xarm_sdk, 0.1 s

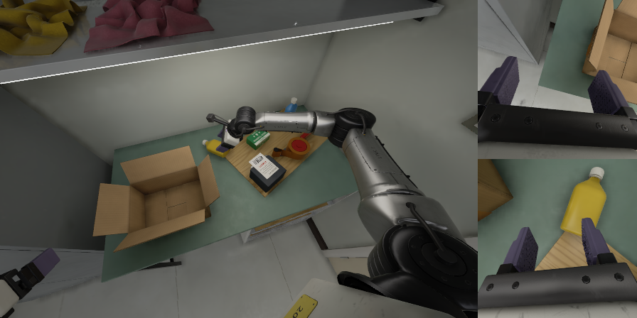R 590 -246 153, 41 39 -83, 76 -65 7, 60. L 483 338 284, 66 -14 -74, -21 -98 0, 94. Base. Camera 214 -43 699, 41 -33 -85, -62 -78 0
right.set_servo_cartesian([590.3, -246.3, 153.0, 174.9, -34.1, 52.5])
right.set_gripper_position(543)
left.set_servo_cartesian([483.0, 337.7, 283.7, -179.8, -42.0, -12.0])
left.set_gripper_position(850)
base.move(0.0, 0.0, 0.0)

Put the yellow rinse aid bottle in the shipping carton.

right.set_servo_cartesian([598.5, -247.1, 146.3, 176.1, -31.5, 49.9])
right.set_gripper_position(850)
left.set_servo_cartesian([483.0, 337.8, 283.3, -179.8, -42.0, -12.0])
base.move(0.0, -0.1, 0.0)
